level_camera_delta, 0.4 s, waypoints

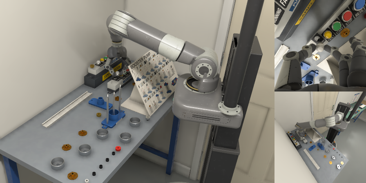R -65 937 1715, 4 100 1, 98 -4 18, 23, tips 0 -25 175, 30 95 176, 0 21 178, -30 100 175. Base. Camera 1903, 3 53 85, 100 -6 0

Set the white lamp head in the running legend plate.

R502506504501500500485t500509497i500500500m500486495r500500500 B500500500
